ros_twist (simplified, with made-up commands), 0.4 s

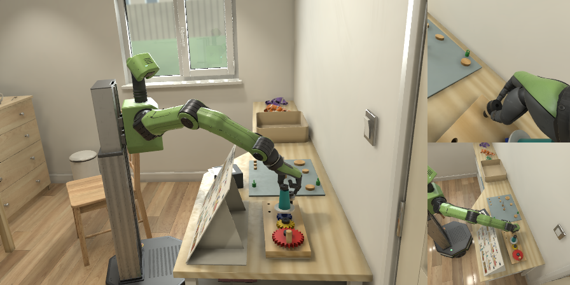R 579 -565 95, 2 3 -100, 100 -5 1, 13, tips 15 28 125, 15 67 125, 6 45 69, -11 41 61. Base. Camera 120 -1747 737, 14 94 -32, 98 -17 -6

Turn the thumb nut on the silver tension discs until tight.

twist: {linear: {x: -0.001, y: 0.001, z: -0.001}, angular: {x: 0.00, y: 0.00, z: 0.00}}
gripper: {position: 0.014}
thumb: {thumb_x: -0.035, thumb_y: 0.003, thumb_z: 0.000}
index: {index_x: 0.030, index_y: -0.003, index_z: 0.000}
middle: {middle_x: 0.000, middle_y: 0.000, middle_z: 0.000}
ring: {ring_x: 0.000, ring_y: 0.000, ring_z: 0.000}
cmd_vel: {linear: {x: 0.000, y: 0.000}, angular: {z: 0.000}}
